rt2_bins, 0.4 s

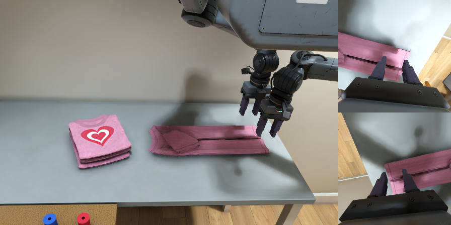R 212 -134 877, -1 7 -100, -1 100 7, 42. L 338 -108 878, -1 6 -100, 11 -99 -6, 45. Base. Camera -527 294 1476, 81 -9 -57, -6 -100 6

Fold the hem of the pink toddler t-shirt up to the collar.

0 128 128 128 128 128 128 141 132 110 128 129 130 108 134 128 128 128
